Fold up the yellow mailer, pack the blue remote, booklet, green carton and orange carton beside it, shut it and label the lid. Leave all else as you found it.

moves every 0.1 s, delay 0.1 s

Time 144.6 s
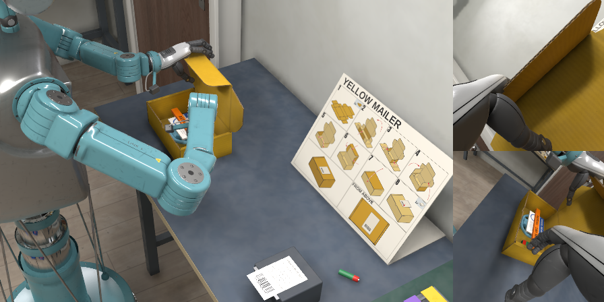C542 R476782560502599488485513598082t515498625i521596625m505595625e475728472 L476756629559574533436568464079t516502624i521411626m504405625e374748651

Rm499503501 L475485539494500511500i500494499e474472531
R500501500i500499500m499503500 L474488541495501508500
R500492500 L472492529490509506500
R501483499499502501500i499500500m499503500 L470495512484518505500
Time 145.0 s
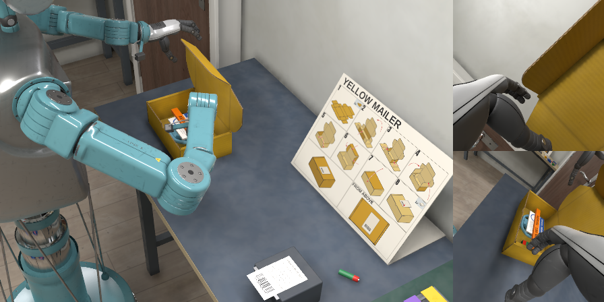C542 R476781560501599487485513598083t515498625i521595625m504596626e476728472 L464751644550584521425554462082t516502624i521406626m504405625e360736663

R505480495503510506500i500501500m501500500 L469495503481522504500i500499500
R509483491506518512500m501498500 L471495502480522504500
R510487491506519513500 L477496502483519503500
R509489493505517511500 L482497503486515502500e475468505
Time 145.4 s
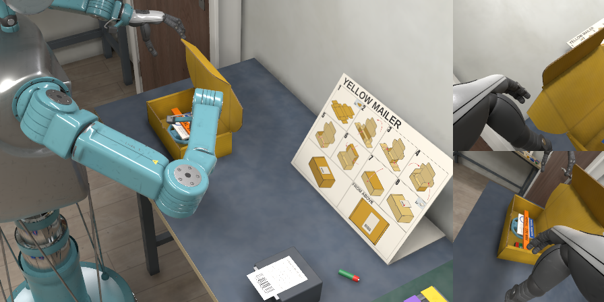C542 R479773557484599496507505600083t515498625i521595625m504596625e474725466 L451749643545587480412540476083t516502624i521405626m504405625e339719670

R508491494504515510500 L484499503487513502500
R508489494505516511500e496493485 L486502502484510503500
R509487493507520513500 L491507499480507503500
R510485494509522514500 L498511496476502502500
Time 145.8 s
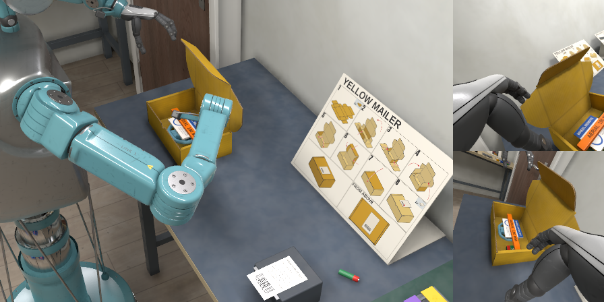C542 R482768556470595508529501596083t515498625i521595625m504595625e472723458 L446750643538582457408533480083t516502624i521405626m504405625e334712670

R510485498512522513500 L504516492473496503500
R510486504515521512500 L506517492480498500500
R508487509517519510500 L505514497495505494500e503527494
R507487512518518508500 L503510502506511488500
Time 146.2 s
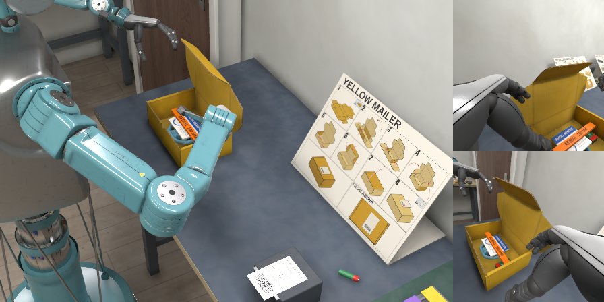C542 R485761558460583538558490581082t515498625i521595625m504595625e468723451 L448755640539568438408528473083t516502624i521404626m504405625e336719669

R507486514519519507500 L502508505512514484500
R507488514519516505500 L503507507514516481500
R506494509516505497500 L504507507516517480500
R505501504511495489500 L505506507515516481500
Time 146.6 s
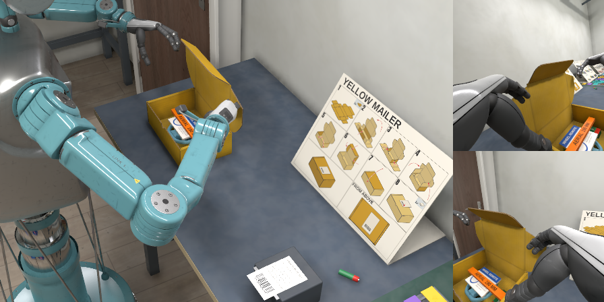C542 R488756564467568566573474564082t515498625i521595625m504595625e465726449 L449759643543569441416554501083t516502624i521404626m504405625e339735664

R506505501507491485500 L506505505513513485500
R506505501506490485500e493521505 L505504504511511488500
R505505500505489485500e487533508 L505502504511511488500
R505506499506487482500e485538512 L506502505512513486500
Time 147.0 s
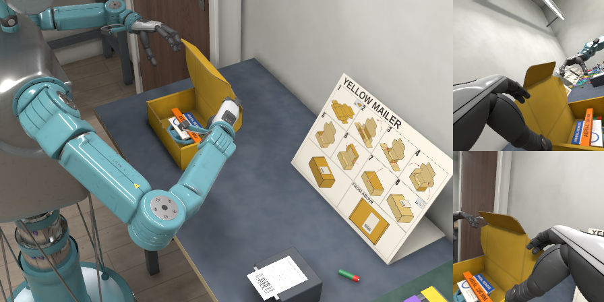C542 R491758565472568568552451570082t515498625i521595625m504595625e462733451 L452760646548569446434569530083t516502624i521404626m504405625e346742660

R508506500507485478500 L508503506514515483500
R509506501508483476500 L510502507516516482500
R510504502508483476500 L511500506516517482500
R510503503507483476500 L511499505516517482500
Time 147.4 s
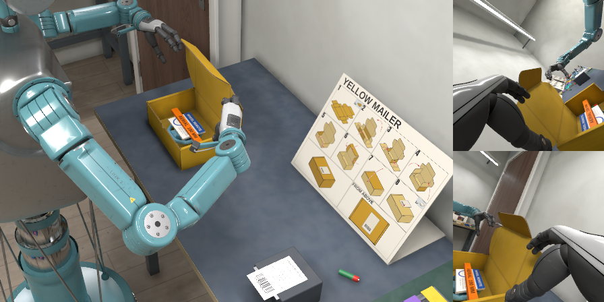C542 R495760565478569570519433572082t515498625i521595625m504595625e458747460 L455761648553567448460573555083t516502624i521405626m504405625e360744658

R511503504507483476500 L511499505516517481500
R511502505507483476500 L511498504516517481500
R510501506507483476500 L511497503516516482500
R510499506507483476500 L511495502516516482500e535476500
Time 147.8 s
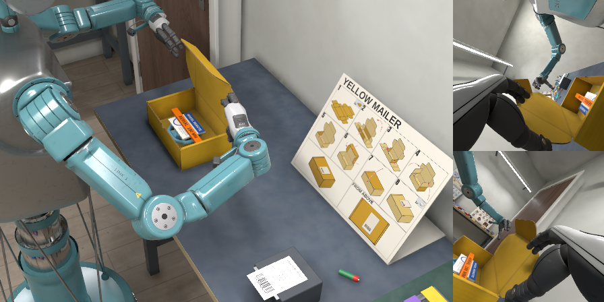C542 R500761567485567573476426563082t515498625i521595625m504595625e462749473 L460760650559563450497564577083t516502624i521404626m504405625e376739656

R510499506507483476500 L511494502515516483500e533473499
R510498507507483476500 L507496502510511489500e522481497
R509497508507483476500 L503499500504504496500
R508494509507483476500 L500500500
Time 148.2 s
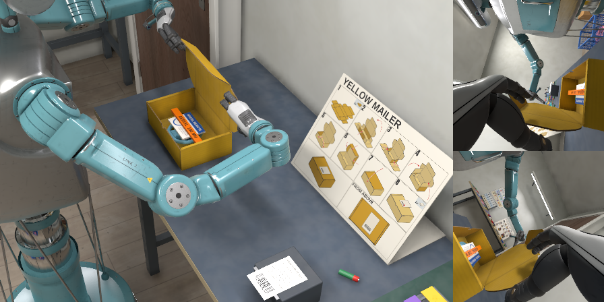C542 R504760570489563577437436544082t515498625i521595625m504595625e469744486 L464758650562560449520550584083t516502624i521404626m504405625e386731656

R507494508506484478500
R505496505504490485500
hold
hold
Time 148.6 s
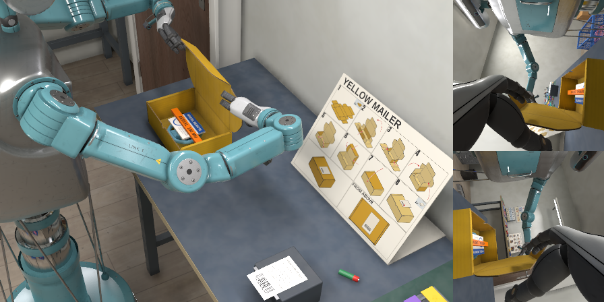C542 R506758572490560579418450528082t515498625i521595625m504595625e473739494 L463758650562560449520550584083t516502624i521404626m504405625e386732656

R494500512 L509500489501501500500
R488501522500502500500e496505503 L518500480500502500500
R489502520500503503500e496506502 L516501482498501501500
R494502511499503506500 L508502489495499504500
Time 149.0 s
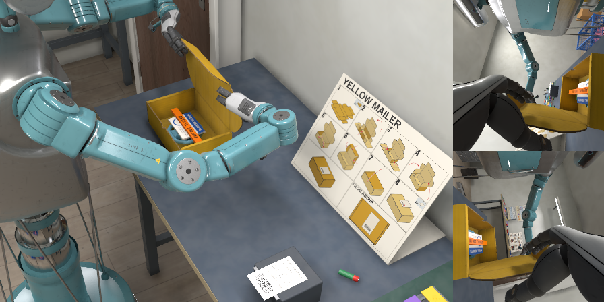C542 R502758579491560579421447531082t515498625i521595625m504595625e472740495 L469758644560560448520552583083t516502624i521404626m504405625e390731653

R498503505499504509500 L503503495493496506500
R500503502499505511500 L502503499492495507500
R500503500499505512500 L501503501492495507500
R500503500499506511500 L500503500492495508500
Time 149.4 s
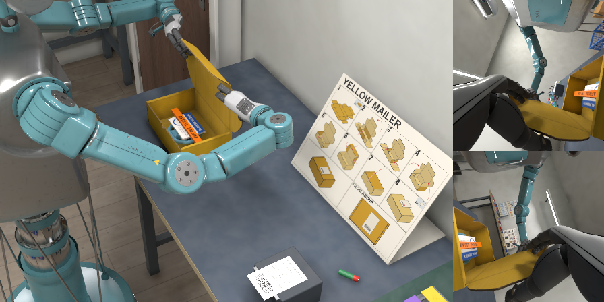C542 R502759580487560579431438536082t515498625i521595625m504595625e471742496 L469759643558560445510562578083t516502624i521404626m504405625e390733652

R498503499498509511500 L498503499492491508500
R496502498498512511500 L496502498492488507500
R494501497499513510500 L494501497492487507500
R493501498499513510500 L494500496492486507500
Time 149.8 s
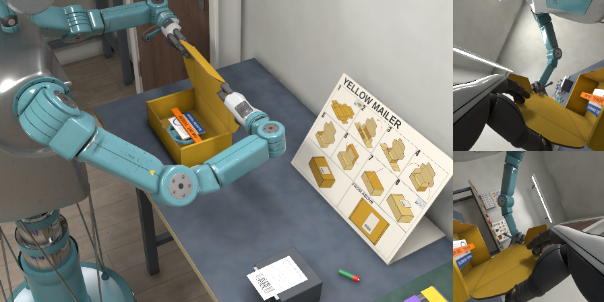C542 R500760579491560579451428549083t515498625i521595625m504595625e466748488 L468760642560561448488571569083t515502624i521404626m504405625e380741653

R493501499500513511500 L494501495491486506500t500499501
R493501499501514511500 L494501494491486505500e467515501
R492501500502514511500m499500500 L495501493490486505500e469513500
R491502500502513511500t502501500 L495502492489487504500e471513497
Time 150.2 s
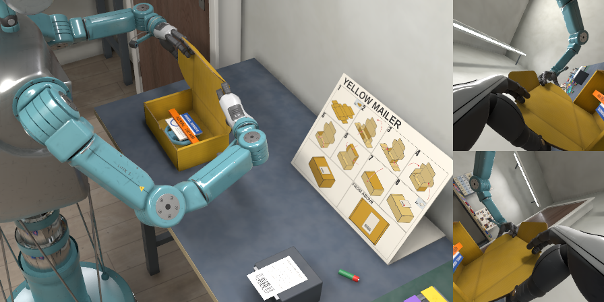C542 R498760579497559580471423556083t513497624i521595625m505595626e459755480 L466760641564560452471577557083t513503624i521404626m505405625e365748654

R491502501503512511500 L496502491488488503500t503498500
R491501503505512512500t503502500 L497502491487489503500t502497500i500502500m500501500
R490501504506510513500e482511492 L498501490486490503500t502493501i500505501m500502500
R490502506506508514500t504502500 L499502489485491503500t502494501
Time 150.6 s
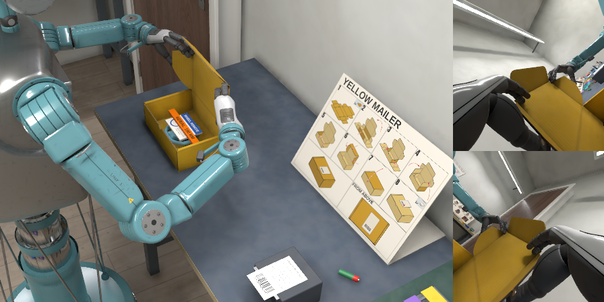C542 R494761580501554584494416554082t513498624i521595625m504595626e451760474 L464761637569555453459584536080t513501624i521407626m505406625e356753651

R491503507508506513500m499501499 L501503488484494501500t503496501i500501500
R492504509511504512500t504501500 L503503488484496498500t503502500i500496499m500498500
R493504510513502511500t504500500 L505504488484498495500
R493504511514501510500 L505505489485499494500t503503499e510522470
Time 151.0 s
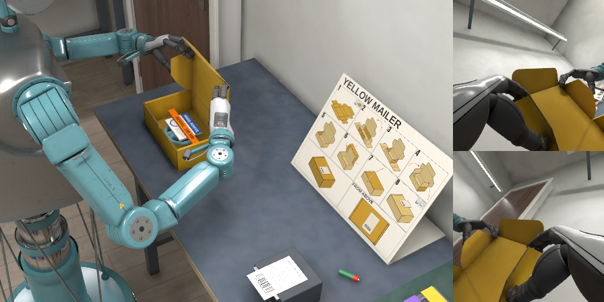C542 R490761584497539592515409539081t515499624i521595625m504595625e442766479 L465761632574540445459591511081t513501624i521405625m505405625e354760643

R495503508509500506500 L503503493490499496500
L501502496496500498500t503502500
R500499501501500500500m500501501 L501501498
Rt502500501m501501501 Lt503500501
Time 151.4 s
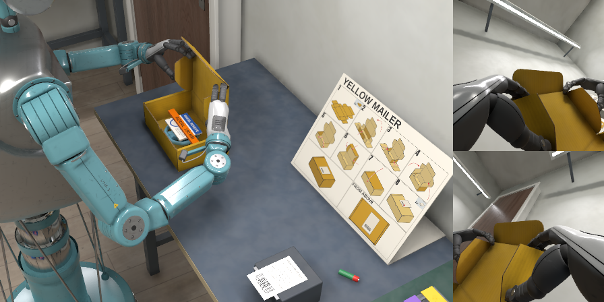C542 R490762585496534594518408535082t516499624i521595625m503595625e439768483 L466762630575534443461592505084t515503624i521405625m505405625e356763638

R500500501t502500501
Rt501500501 Lt503499500
hold
L500500500
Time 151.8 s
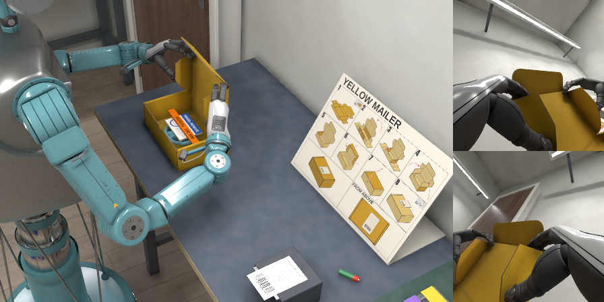C542 R490762585496534594518408534082t516498625i521595625m504595626e439768483 L466762630575534443461592505083t515503624i521405625m505405625e356763638

R500498496499499497500 L496498503503501499500t502499500
R501496489498498493500 L491496507507502498500
R501495485498497491500t500499500 L489494509509502497500
R501495485498497491500t499503501i500497501m500499500 L488494510508503497500t501498501
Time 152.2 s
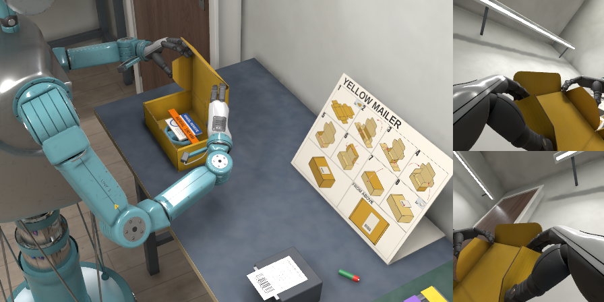C542 R490760580496537593507408537084t516497625i521595625m504596626e441767480 L462760633574538445465592516083t516503624i521405625m505405625e354762641

R505494487501496495500t499508501i499494501m500497500 L492494513503504496500
R511494488506494500500t500511501i499493501m500496500 L497494516496505495500t500498501
R515494490509493503500t500510500i500494500 L500494518492506495500e523499498
R515494491509494504500t500495499i500505499m500502500 L500494518492506495500t499499500e525497498
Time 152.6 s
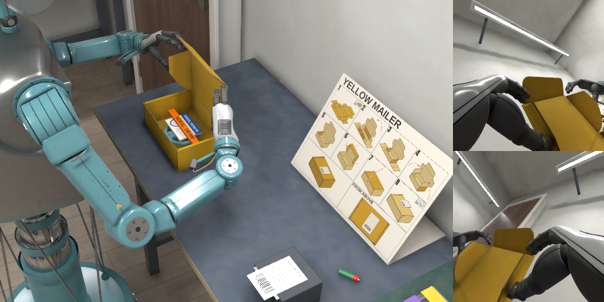C542 R494758576490531595504405531069t515507626i521588626m504592626e444765481 L461758639573531439471595514081t517501625i521405625m505405625e359760642

R512494495503497507500 L502494512493504501500t499500499e516497500
R509494500496499511500 L506495506493501509500t499501499e505498501
R507495503492500513500 L507496503494500514500e499498504
R507496504491500513500 L507496503494500515500
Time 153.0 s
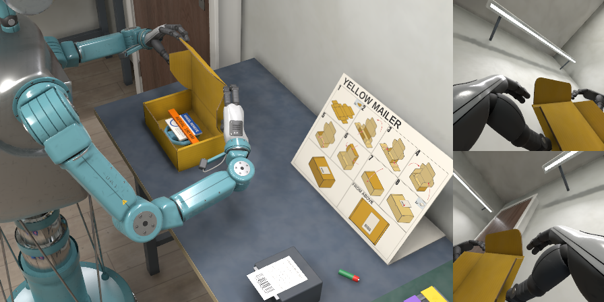C542 R498755575482532593519408535081t515499625i521595625m504595626e448763481 L463755642566532433460592505082t516502624i521405625m505405625e363759642

R506497505491501513500 L507496503494499515500
R506497504491501513500e512489487 L507497504495499515500
R506497504491501513500 L507497503495500515500
R507498504491500513500 L507497503495499515500
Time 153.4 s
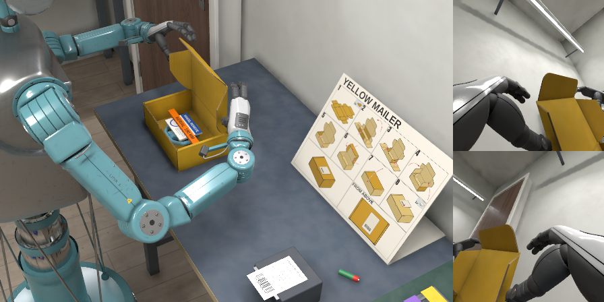C542 R500754577477539589534418545081t515499625i521595625m504595626e453759476 L465754644560540430443582498082t516502624i521405625m505405625e361756647

R501498508488500508500 L507498496500499514500
R493497513484500502500 L507498487507500513500
R488497515483500499500 L506498482510500513500
R488498516483500498500 L506498481511500514500
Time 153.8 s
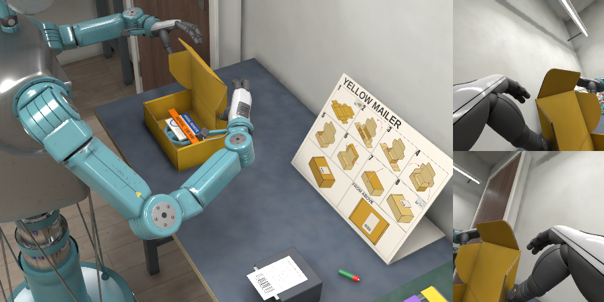C542 R497754582474558577539434564082t515498625i521595625m504595626e462749471 L468754638549558435425566503082t515502624i521405625m505405625e360750653

R488499516483500498500 L506498481511500514500
R489499515483500498500e530455499 L506498482511500513500e505473520
R489499514483501499500t501500500e528454505 L506499482511500513500t501499501
R489499514483501499500 L506500483511500513500t501498501
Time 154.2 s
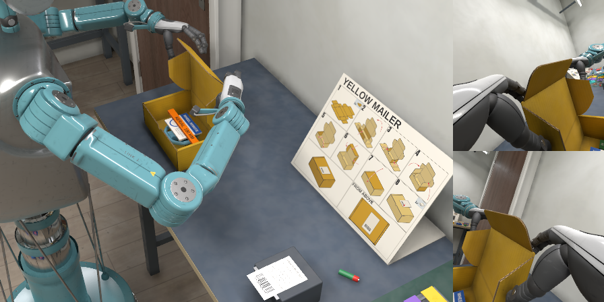C542 R493754588476575562538448577083t514497624i521595625m504595626e474732471 L470754632537575445415551513084t514503624i521405625m505405625e362739661

R492500509488500499500t502501500 L504500488508499508500
R496501504t503502500 L501500495503500503500t502497501
R490506499497496498500t503503500 L494505493503505501500
R481512496496490495500 L486512487507510500500t503497501
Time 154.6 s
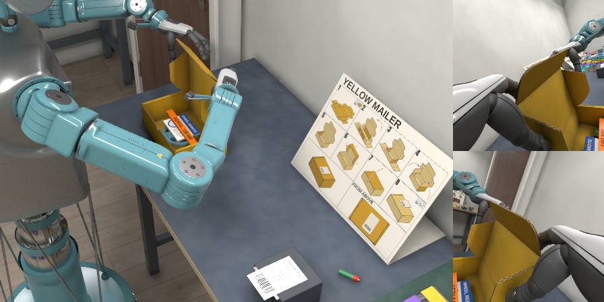C542 R490756589477582552535457583083t514497624i521595625m504595626e477726474 L470756628529582451412543519083t514503625i521405625m505405625e364735663

R476517495495486493500t503503501 L482517482509514500500t503497500
R475519495495485492500 L481519482509514500500t503497500
R480522494495491496500 L484522487506509502500
R486525494495499501500t502503500 L487525493502502505500
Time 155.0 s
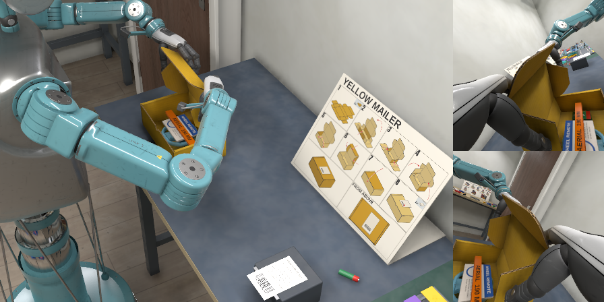C542 R480765586476588541515462591083t516498624i521596625m504595626e476728474 L461765621519588457416538539082t516501625i521403625m505405625e362737662

R490527494494503504500t501503500e499503498 L489527496500498506500
R491527494495503504500t501502500i501499500e499503499 L490527496500497506500i501502501
R494521494496499501500 L493519498500498504500t500499500
R496515495496496498500 L496509499501500502500i501503501
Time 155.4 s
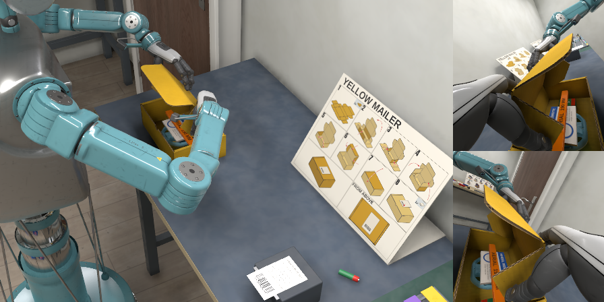C542 R477774584473589536518468593082t516499624i521597625m504595626e475730473 L457774620515589458413532537082t516501625i521402625m505405625e360739662

R498509497497496498500t500501500i500497501 L494496507t500499500i500504500
L490485515t500499500
Rt499500501i500494502 L489480512501497503500
Ri500492502 L490482503502492508500t499501500i500499500e493480511
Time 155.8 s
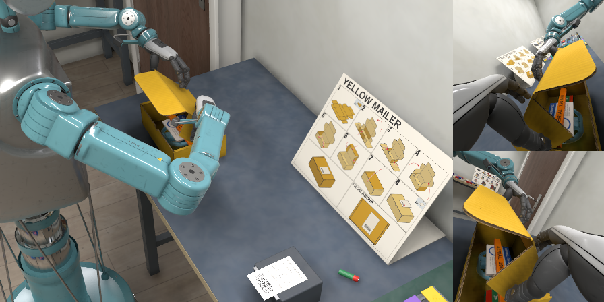C542 R476776583474591534514469594084t516498624i521599625m504595626e475730474 L454770624513590459411529536080t516500624i521407625m505405625e356735664

R499502500 L492482497502489510500i500498500e496479510
Rt500502500i500492501 L492482496502488510500
Ri500492501 L491483496502488510500
Ri500491501 L491483496502488510500
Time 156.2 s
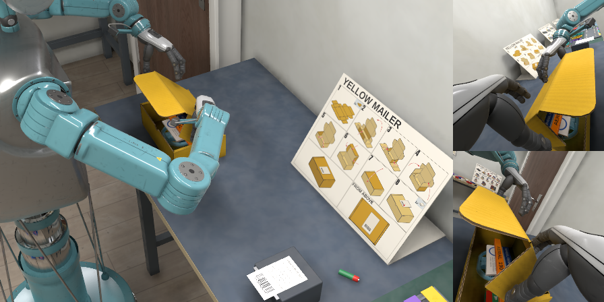C542 R476776583474591534514469594084t515497624i521598625m504595626e475730474 L450762623506593464403515521082t515501624i522405625m505405625e355728667

Rt500503500 L491483497502488510500
Ri500491501 L490483497502487511500
L490483497503488511500
L490483496503489510500
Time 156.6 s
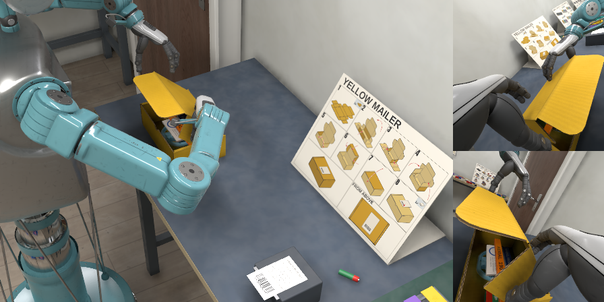C542 R476776583474591533514469594083t515498624i521596625m504595626e475730474 L445755622498595468400499502082t515501624i522405625m505405625e357723669

Rt501503500i499492501 L493488497501492506500
hold
Ri499491501 L500500501500499501500
hold
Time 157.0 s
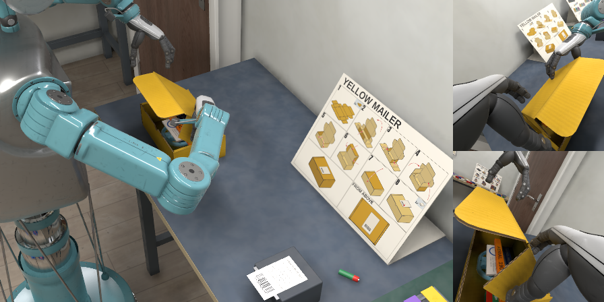C542 R476776583474591533514469594082t515498624i521596625m504595626e475730474 L443752621495595469400493495082t515501624i522405625m505405625e358721669

hold
Rt501502501 L507501487502495505500
L513502474504489509500
Ri500493501 L517502468505487511500
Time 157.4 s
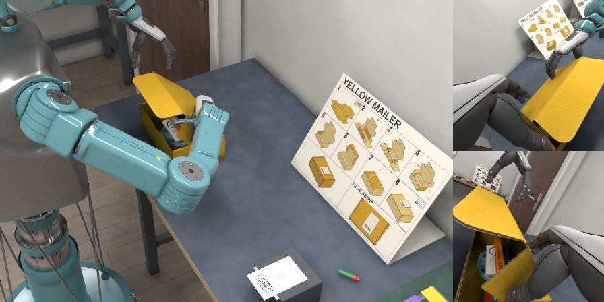C542 R476776583474591533514470594081t515498624i521594626m504595626e475730474 L447753614490595471402485484082t515501624i521405625m505405625e367723667

L516503469505486512500
Ri501494501 L515503470505486512500
L515503470505487511500
Ri501495501 L513506472505488508500
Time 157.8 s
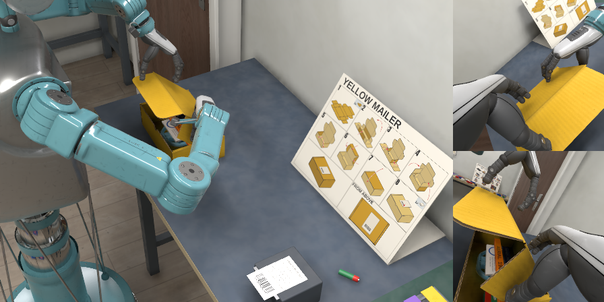C542 R476776583474591533514470594081t515498625i521594626m504595626e475730474 L453754602479594475412470464082t515501624i521405625m505405625e390723657

L509511475505490504500e529499479
Ri500495500 L500522483507494496500
R502501500i500496500 L493529491508498488500
R518499497 L493524496507500486500
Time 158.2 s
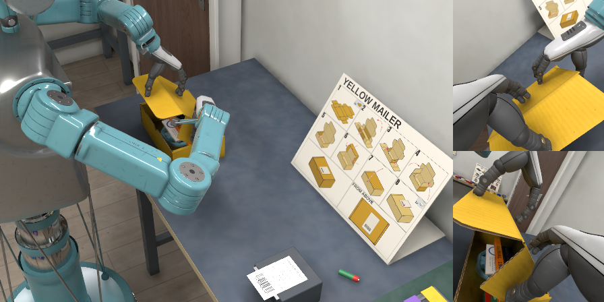C542 R477776583474591533514470594080t515499625i522592626m504595626e475730474 L453762596486597482413479454082t515502624i521405625m505404625e396726652

R534497496498501502500 L497515499506501488500
R534502500493503506500t500499500i500504500 L500511500506501489500
R524508507489504509500 L500510500505500489500m499501500
R517511511488505511500i500504500 L500508501504500492500
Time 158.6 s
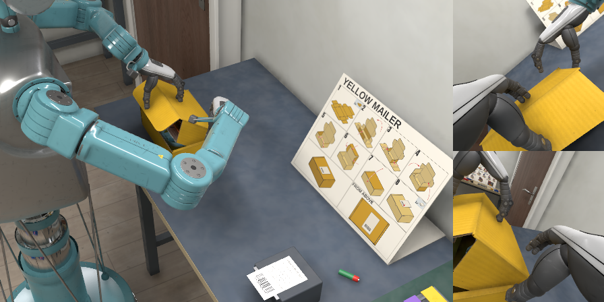C542 R489778583467591526520480596080t515499625i522593626m504595626e477730480 L453767596504599491411499454083t515502624i521405625m504404625e393730652

R514514510488505511500 L502507502503500494500t501499500
R506528505492504507500 L504506502503500495500
R497540501 L503506502502500496500
R495529499
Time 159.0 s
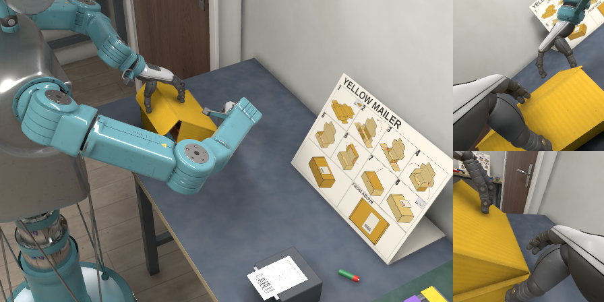C542 R491789585458589517526494596082t515499625i522595626m504595626e476733490 L454770596511599495412507454084t515503624i521405625m504405625e392732652

R499510499 Lt500497501
hold
hold
hold
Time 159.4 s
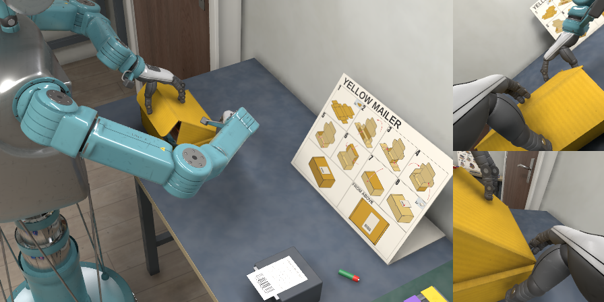C542 R490791584459590517526494596082t515499625i522595626m504595626e476735490 L454770597512599495412508454083t515503624i521405625m504405625e392732652

R498500500 L511513506501501499500t501496500
R496500499500501500500e502496496 L520524511502501497500
R496501499 L515522509502500495500
Ri500499500 L504514503503500494500t500494501m501500500
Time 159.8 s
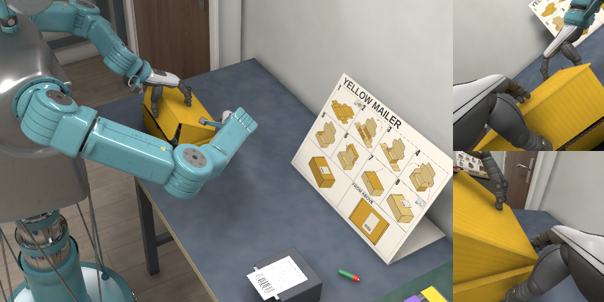C542 R490791584459590518527493596082t515499625i521597625m504595626e476734489 L460777599515599496412512455085t516504624i521405625m504404625e390734652

L497510499503500494500
Ri501498500 L495508498503500494500t500493502m501501501e496505499
Ri502497500 L494507497502500496500
L494505496501500497500t499494501
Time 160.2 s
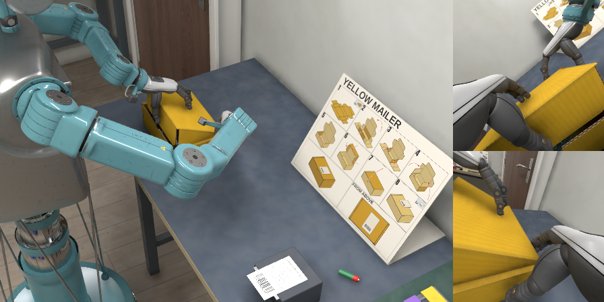C542 R489791584459590518527493596082t515499625i520596625m504595626e476733489 L458779599523597501413521456085t516502625i522404625m504402625e389736651

L495504497m500504500
Li499502500
Lm500507500
hold
R501497499 L499502499500500502500m500508500
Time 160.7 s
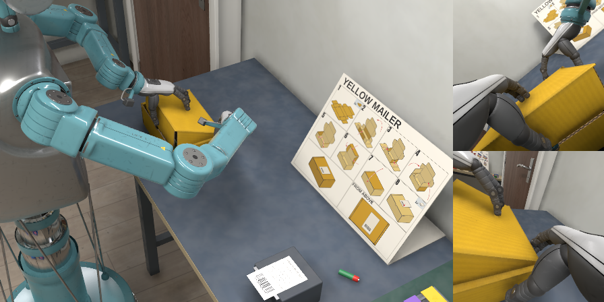C542 R489792584459590518527493596082t515499625i521595625m504595626e476734489 L457780598525597501413522456084t515502625i521404625m504401625e388737651

R506482490 L497501496501500508500i500503501m500509500
R512467481501500500500 L494501494500500514500
R508468477505503500500 L493502493497500517500m499511500
R499478479510506500500i500501501 L494504496494500517500t500495500
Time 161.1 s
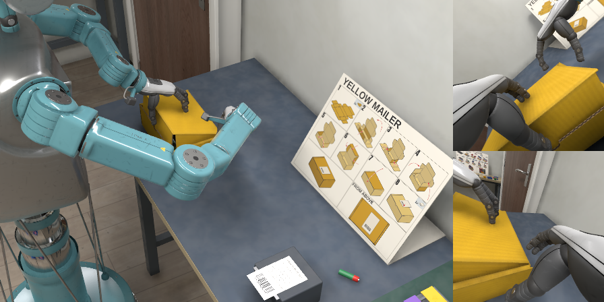C542 R492780577460589523530489595081t515499625i522594625m504595626e477729480 L455780596507600500411506455081t515501625i521405626m504403625e392736649

R493486480513507500500i499501500 L496505498492501517500m500510501e506494500
R490489481515508500500 L498505499492501516500t500497500m500508501e505494500
R489490481516509500500 L499506499494500512500t500499500i500499500e503497499
R489491481516509500500 L499508499496500507500t500503500m500503501
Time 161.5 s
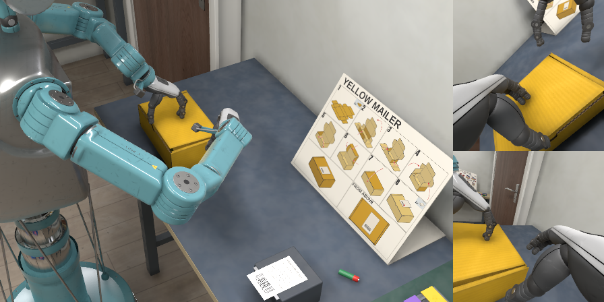C542 R489775570464582544540471587082t515499625i521595625m504595626e471731463 L454781596489599491411486456074t515497625i521406626m504411625e394734649

R488491481515509500500 Lt500504500m500500501
R488491482515509500500 L499504500499500502500i501499499m500496500
R489492482516509500500 Lm500495500
R489492482516509500500 Lt500501500m500493500
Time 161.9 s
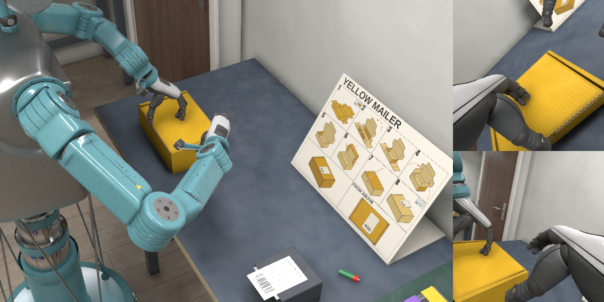C542 R484770563472570566550452572082t515499625i521595625m504595626e459736449 L454782596487599490411484456078t515501625i521405625m504412625e394734649

R489492482516509500500 Li501499500m500492500
R489492483516509500500 Lm500491500
R490493482516509500500 L500504500m500490501
R490493482516509500500 Lm500490501
